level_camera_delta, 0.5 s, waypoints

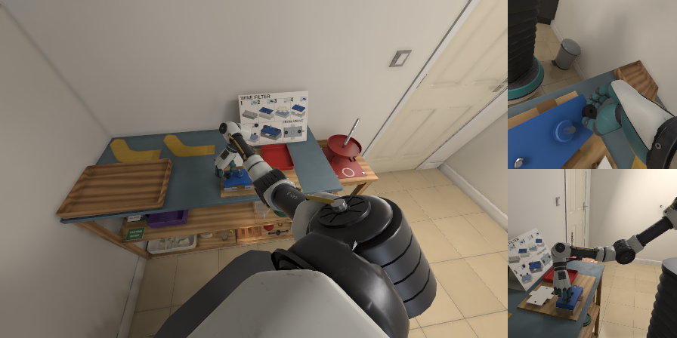R -130 648 507, -1 100 1, -78 0 -63, 23, tips 17 28 124, 24 66 126, 5 64 125, -10 42 56, -22 42 51. Base. Head -41 50. Camera 1539, 0 77 64, 100 0 0

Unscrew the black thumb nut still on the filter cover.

R500500499499475499485t499532487i498481493m501488495r500501499l500500500 B500500500
